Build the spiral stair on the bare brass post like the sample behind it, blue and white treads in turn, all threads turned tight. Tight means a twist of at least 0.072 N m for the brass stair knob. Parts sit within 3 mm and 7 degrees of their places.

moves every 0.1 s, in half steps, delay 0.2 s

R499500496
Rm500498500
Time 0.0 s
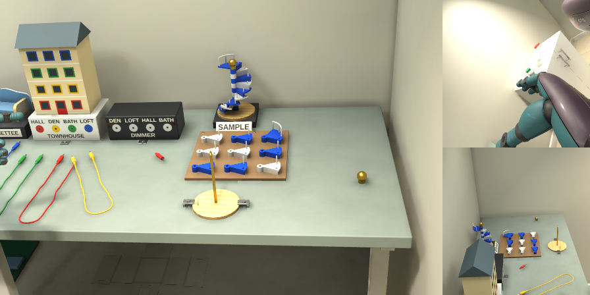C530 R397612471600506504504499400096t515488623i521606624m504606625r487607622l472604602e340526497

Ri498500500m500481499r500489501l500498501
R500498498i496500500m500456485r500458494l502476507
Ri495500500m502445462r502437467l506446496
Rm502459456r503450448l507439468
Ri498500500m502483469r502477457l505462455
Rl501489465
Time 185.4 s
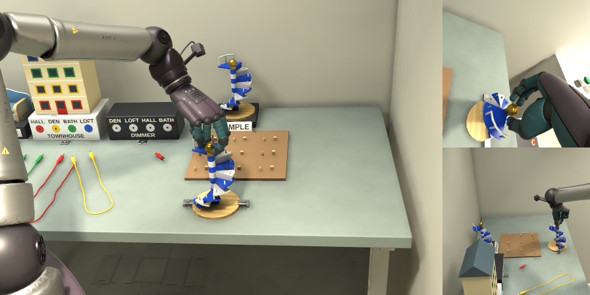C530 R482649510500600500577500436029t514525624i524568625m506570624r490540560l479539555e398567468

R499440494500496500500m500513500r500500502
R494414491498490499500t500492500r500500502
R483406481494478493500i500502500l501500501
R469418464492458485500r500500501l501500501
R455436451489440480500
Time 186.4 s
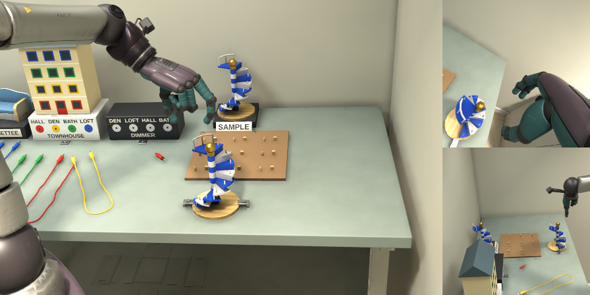C530 R473625499516599496596484479060t515509625i524584625m506584625r490540566l478539559e399551427

R494496493
hold
hold
hold
hold
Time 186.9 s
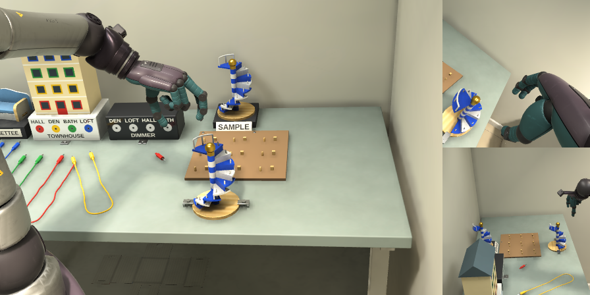C530 R471624496521598498597479492060t515509625i524584625m506584625r490540566l478539559e405550418

hold
hold
hold
hold
hold
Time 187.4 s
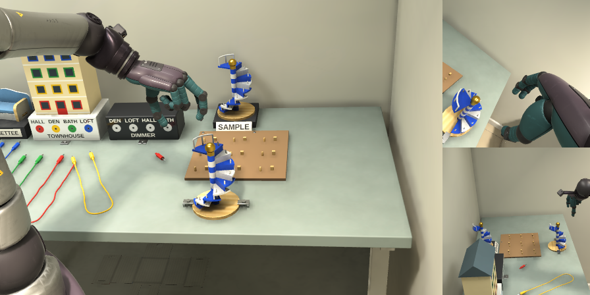C530 R471624496521598498597479492060t515509625i524584625m506584625r490540566l478539559e405550418

hold
hold
hold
hold
hold
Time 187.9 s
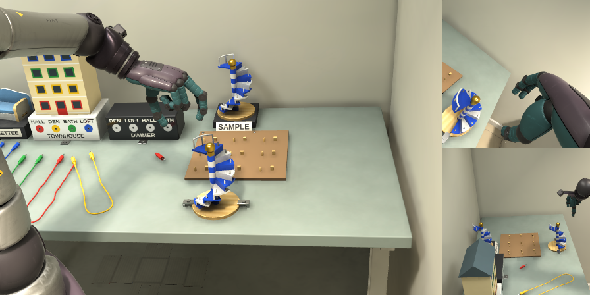C530 R471624496521598498597479492060t515509625i524584625m506584625r490540566l478539559e405550418

done
